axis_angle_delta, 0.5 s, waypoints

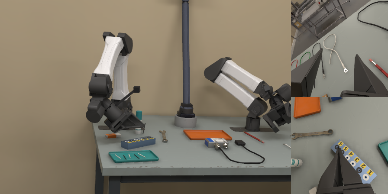R 297 -252 78, 4 75 -67, 100 -4 1, 2. L 279 318 102, 91 -16 -38, -38 -68 -63, 75. Camera 2041 -552 523, -97 17 -19, 16 98 6

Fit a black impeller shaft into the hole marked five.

right position: 0.1 0.0 -0.2; rotation: 0.68 0.29 -0.67 1.6; gripper: 0.0
